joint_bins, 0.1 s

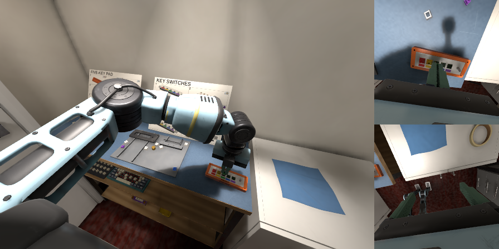R joints -3 114 41 115 -68 89 -141, 414 -378 200, 0 0 -100, 0 -100 0, 110. L joints 126 5 -108 83 102 -74 67, 505 -23 45, 0 0 -100, -11 -99 0, 3. Torso joints 409. Base. Camera 195 27 470, 76 25 -60, 32 -95 0

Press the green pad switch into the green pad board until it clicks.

128 128 128 128 128 128 128 255 127 128 127 128 127 129 128 9 128 128 128 128
